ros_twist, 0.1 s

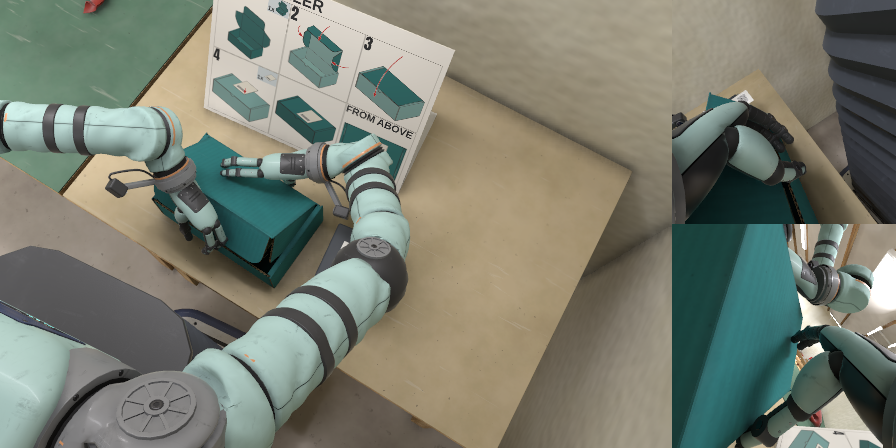R 422 -64 104, -6 56 -82, -41 74 53, 81, tips 17 -22 97, 18 102 96, 3 103 97. L 274 -32 117, -33 4 -94, 13 99 0, 24, tips 13 -21 105, 18 -57 105, 2 -57 105. Camera 105 -354 1050, 30 13 -95, 42 -91 1

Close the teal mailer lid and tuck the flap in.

right_twist: {linear: {x: 0.000, y: 0.000, z: 0.000}, angular: {x: 0.00, y: 0.00, z: 0.00}}
right_gripper: {position: 0.081}
right_thumb: {thumb_x: 0.000, thumb_y: 0.000, thumb_z: 0.000}
right_index: {index_x: 0.000, index_y: 0.000, index_z: 0.000}
right_middle: {middle_x: 0.000, middle_y: 0.000, middle_z: 0.000}
left_twist: {linear: {x: 0.016, y: -0.003, z: -0.019}, angular: {x: -0.03, y: -0.21, z: -0.02}}
left_gripper: {position: 0.024}
left_thumb: {thumb_x: 0.000, thumb_y: 0.000, thumb_z: 0.000}
left_index: {index_x: 0.000, index_y: 0.000, index_z: 0.000}
left_middle: {middle_x: 0.000, middle_y: 0.000, middle_z: 0.000}
